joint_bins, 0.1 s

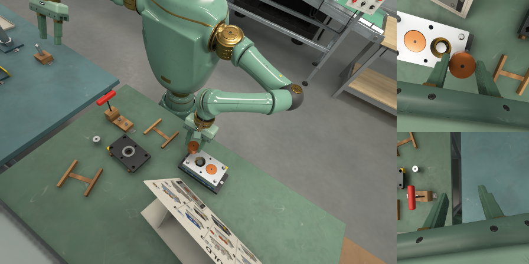R joints 101 64 -65 123 -132 116 9, 465 -272 311, 46 8 -88, 18 -98 0, 51. L joints 79 78 -72 128 -135 100 21, 420 343 139, 25 1 -97, 3 -100 0, 44. Torso joints 323. Base. Camera 772 482 798, -52 -20 -83, -54 83 14

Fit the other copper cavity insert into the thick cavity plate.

128 128 128 128 128 128 128 117 125 131 128 122 129 123 130 78 128 128 128 128
